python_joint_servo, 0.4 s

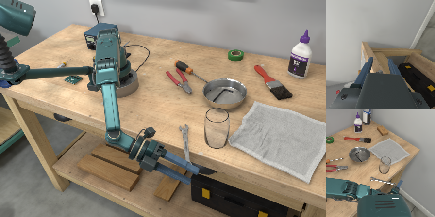R joints 61 81 43 81 55 -27, 389 -326 -1, 90 4 -42, -42 -6 -90, 45. Camera 557 -785 640, -34 70 -63, 93 36 -10
arm.servo_j([1.062, 1.411, 0.748, 1.416, 0.957, -0.474])
arm.gripper.move(0.045)

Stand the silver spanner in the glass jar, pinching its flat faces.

arm.servo_j([1.078, 1.418, 0.766, 1.408, 1.067, -0.535])
